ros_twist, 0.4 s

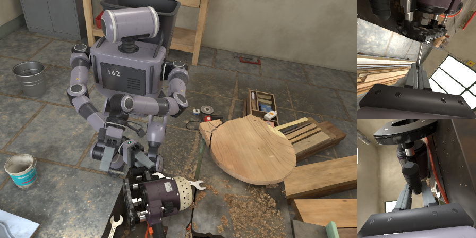R 617 254 60, 55 84 1, 1 0 -100, 29. L 713 134 147, 77 -3 -64, 62 31 72, 6. Camera 1212 387 830, -75 -7 -65, -17 98 10

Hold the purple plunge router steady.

right_twist: {linear: {x: 0.000, y: 0.000, z: 0.000}, angular: {x: 0.00, y: 0.00, z: 0.00}}
right_gripper: {position: 0.000}
left_twist: {linear: {x: 0.097, y: 0.005, z: -0.096}, angular: {x: 0.06, y: -0.10, z: 0.02}}
left_gripper: {position: 0.000}
